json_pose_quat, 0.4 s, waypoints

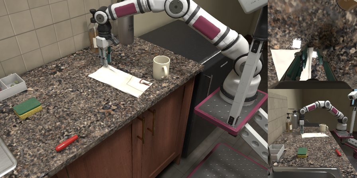R 902 314 27, 1 0 -100, 18 -98 0, 32. Camera 15 989 669, 57 -56 -60, -71 -71 -1
{"arm": {"position": [0.902, 0.314, 0.027], "rotation": [0.000, -0.996, -0.088, -0.004], "gripper": 0.032}}

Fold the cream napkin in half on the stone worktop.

{"arm": {"position": [0.871, 0.299, 0.044], "rotation": [0.000, -0.998, -0.066, -0.003]}}
